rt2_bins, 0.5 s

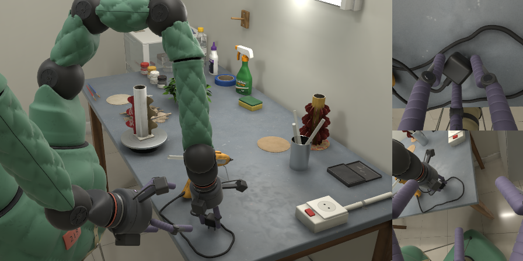R 436 -39 1000, 45 75 -48, 86 -51 1, 102. L 432 230 789, 5 29 -96, 83 -54 -12, 40. Camera 736 -713 1574, -31 83 -46, 94 35 0

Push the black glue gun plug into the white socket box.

0 128 128 128 128 128 128 0 127 128 168 128 128 128 253
